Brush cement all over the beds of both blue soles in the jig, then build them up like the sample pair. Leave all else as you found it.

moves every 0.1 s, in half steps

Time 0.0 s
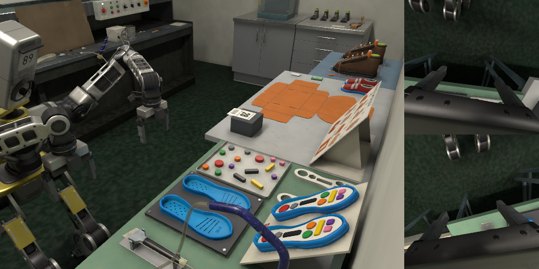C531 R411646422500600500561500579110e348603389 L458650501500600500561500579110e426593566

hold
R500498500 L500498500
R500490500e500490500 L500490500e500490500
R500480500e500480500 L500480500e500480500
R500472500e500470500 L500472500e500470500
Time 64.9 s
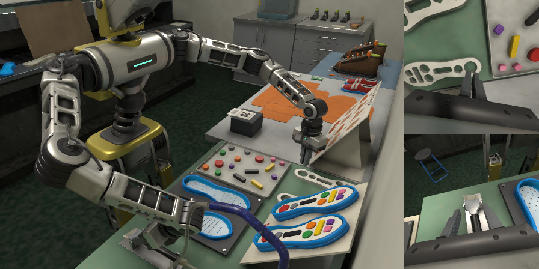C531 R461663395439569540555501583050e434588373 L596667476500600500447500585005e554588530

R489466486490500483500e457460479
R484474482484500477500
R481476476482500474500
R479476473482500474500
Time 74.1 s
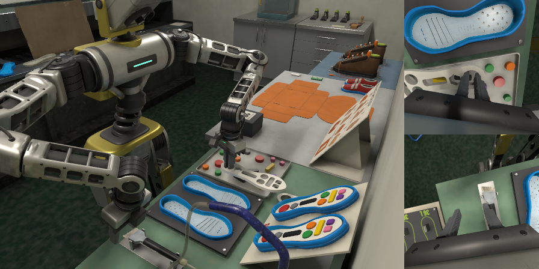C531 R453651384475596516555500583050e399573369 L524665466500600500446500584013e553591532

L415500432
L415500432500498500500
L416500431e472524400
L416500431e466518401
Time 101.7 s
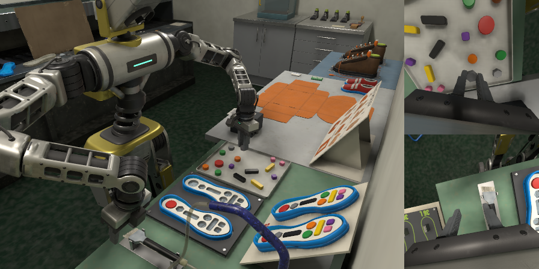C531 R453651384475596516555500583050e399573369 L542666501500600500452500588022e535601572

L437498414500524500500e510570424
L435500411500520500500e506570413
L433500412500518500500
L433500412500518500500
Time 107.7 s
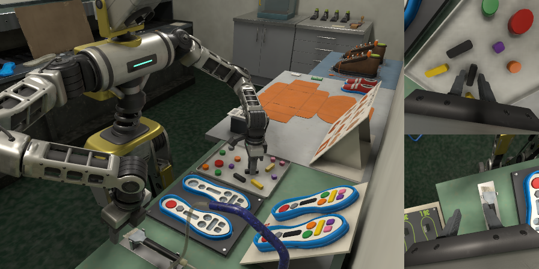C531 R453651384475596516555500583050e399573369 L549676478500600500496500600029e541611549

hold
hold
hold
L500496500500500500494
L500480500
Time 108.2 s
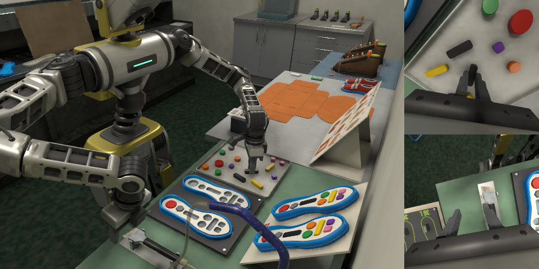C531 R453651384475596516555500583050e399573369 L549676479500600500496500600015e541611549

L498460497
L481454481
L465458461500502500500
L452472447500514500500
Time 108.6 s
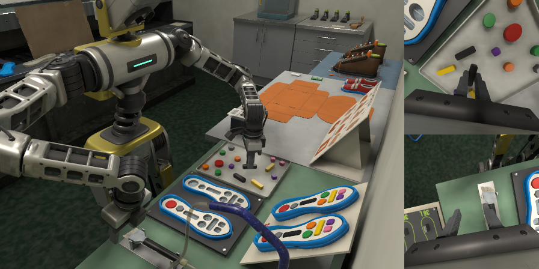C531 R453651384475596516555500583050e399573369 L545668474500600500497500600015e542611547

L447488443500524500500e505512443
L439498438500528500500e502514433
L434500430500526500500
L429502426500522500500
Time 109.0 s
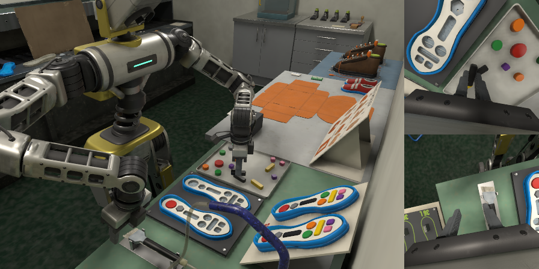C531 R453651384475596516555500583050e399573369 L532666461500600500515499599015e542614532

L429500426500522500500
L429500426498522501500
L429500426498522501500
L429500426500522500500
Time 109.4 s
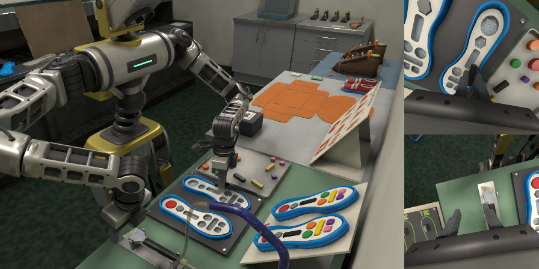C531 R453651384475596516555500583050e399573369 L517666445500600500531500595015e537618514

L431500427500524500500
L436500433500526500500e470492423
L442502439498526501500
L447502443498522501500
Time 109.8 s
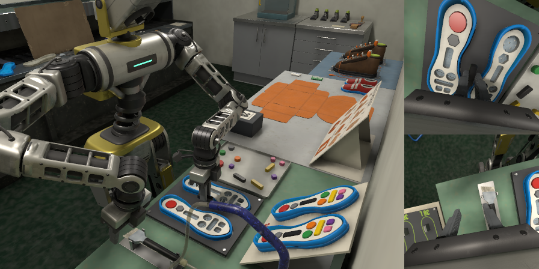C531 R453651384475596516555500583050e399573369 L503666431500600501548499588015e530617497

L450504448500518500500
L457506456500510500500
L467510464
L481508481
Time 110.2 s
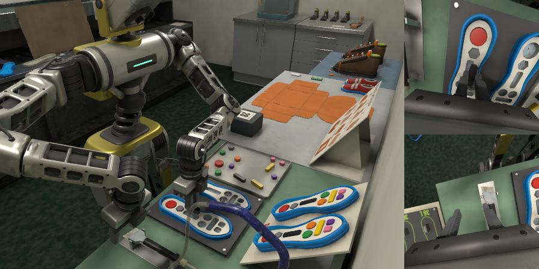C531 R453651384475596516555500583050e399573369 L494668421500600501555499583015e523617487

L494504494
hold
L500500500
hold
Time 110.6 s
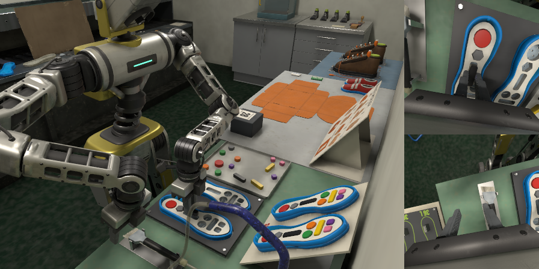C531 R453651384475596516555500583050e399573369 L493668420500600500555500583015e522617486

L500510500
L501520502498502501500
L501522502
L501518502
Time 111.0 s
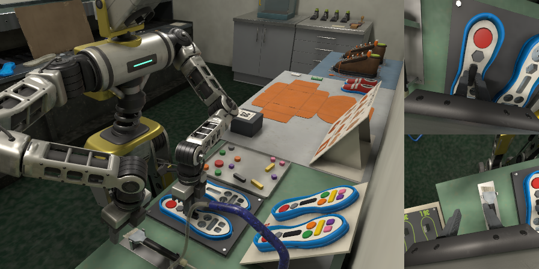C531 R453651384475596516555500583050e399573369 L493672421500600500556500583015e522618487

L500512500
L500504500500500500510
L500500500500500500507
hold
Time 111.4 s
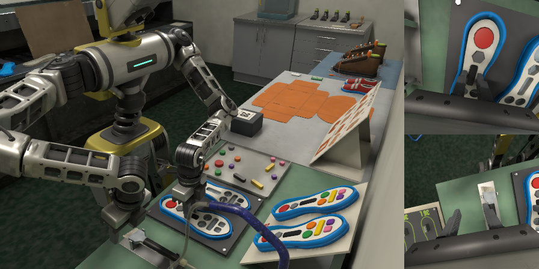C531 R453651384475596516556500583050e399573369 L493673421500600500556500583022e521618488

hold
L500496500
L500480500
L502466503
L512468528500496500500
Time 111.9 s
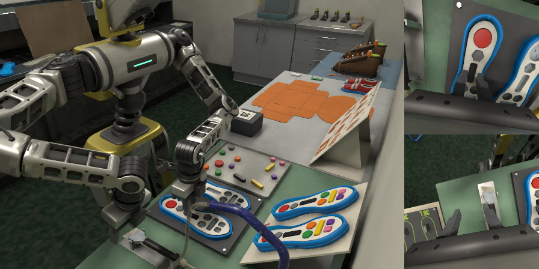C531 R453651384475596516555500583050e399573369 L493669421500600500556501583022e522617487

L522478552500490500515e538502543
L525488560500480500500
L524496555500470500500
L528500565502464499500
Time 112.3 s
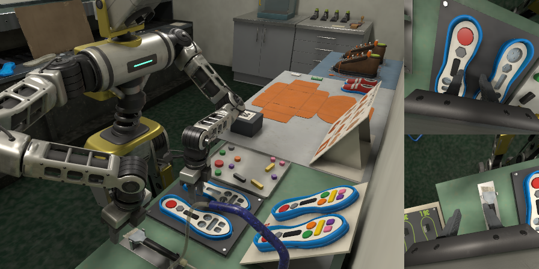C531 R453651384475596516555500583050e399573369 L498666432500600499544501590037e529619498

L533500578502464499500
L537502588500464500500
L538502589500464500500
L539500591501464502500e523500596
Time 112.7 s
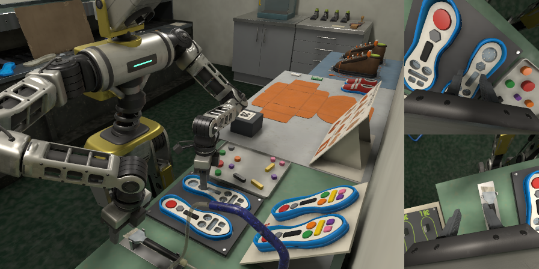C531 R453651384475596516556500583050e399573369 L506666450500600499518501598037e534623516

L537500588501464502500e519494594
L530502573500464500500
L522502557502464499500
L521502550502470499500
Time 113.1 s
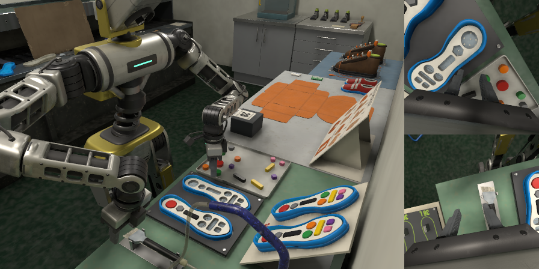C531 R453651384475596516556500583050e399573369 L513666466500600499491501600037e536622534

L524504551500478500500
L523512549500488500500
L519518542
L510514524
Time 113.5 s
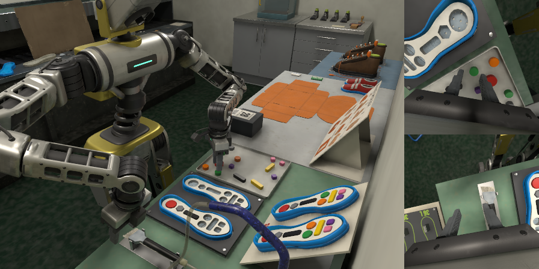C531 R453651384475596516556500583050e399573369 L517668476500600499480501598037e536619546

hold
L500500500
hold
L500500500500498500500
